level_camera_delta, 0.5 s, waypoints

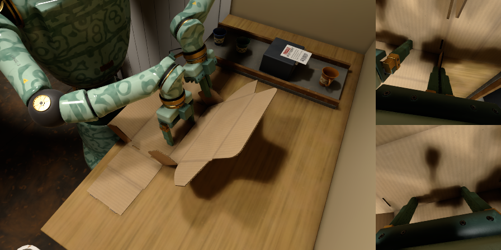R -22 653 462, 13 99 -9, 56 0 83, 100. L 66 599 568, 33 92 -23, 57 1 82, 3. Base. Camera 669, 0 81 59, 100 0 0

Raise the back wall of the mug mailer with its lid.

R497507501482501475501 L465530523502502502501 B500500500
